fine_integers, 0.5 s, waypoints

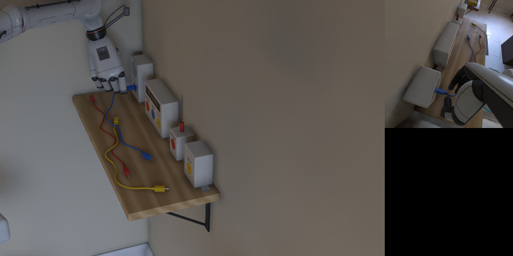R 716 63 59, 44 25 -86, -38 -82 -43, 11, tips 24 44 154, 25 90 157, 9 62 105, -14 57 94, -30 55 85. Base. Camera -364 -1525 1050, 56 64 -52, 76 -65 1
71610,6341,5885,-26413,6719,-5359,1073,2396,4395,15444,2452,9040,15713,907,6156,10491,-1393,5722,9353,-3013,5513,8480,0,0,0

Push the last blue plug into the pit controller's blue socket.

69942,6909,6607,-26559,6062,-5111,1048,2403,4407,15443,2445,8990,15696,901,6176,10524,-1397,5728,9350,-2980,5511,8494,16,-2,-2
